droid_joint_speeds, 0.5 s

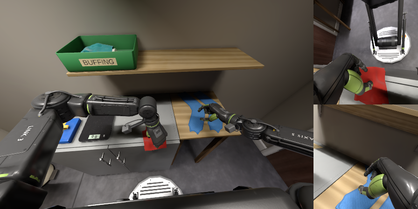R joints 68 90 -101 125 -31 -12 128, 425 -281 910, 35 43 -83, 90 10 43, 17, tips 15 25 124, 15 69 125, 6 43 74, -10 40 66, -21 39 60. L joints 81 18 -97 110 92 -74 -53, 319 -1 868, 29 21 -93, 75 55 36, 17, tips 15 -25 124, 15 -69 125, 6 -43 74, -10 -40 66, -22 -39 59. Torso joints 412. Base. Camera 100 -9 1380, 67 -5 -74, -8 -100 0

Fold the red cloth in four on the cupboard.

[0.00, 0.00, 0.00, 0.00, 0.00, 0.00, 0.00, 0.82, 0.000, 0.000, 0.000, 0.000, 0.000, 0.000, 0.000, 0.000, 0.000, 0.000, 0.000, 0.000, 0.000, 0.000, 0.000, -0.04, 0.17, 0.08, -0.02, -0.03, 0.12, 0.43, 0.83, 0.000, 0.000, 0.000, 0.000, 0.000, 0.000, 0.000, 0.000, 0.000, 0.000, 0.000, 0.000, 0.000, 0.000, 0.000, 0.000, 0.000, 0.000, 0.000]
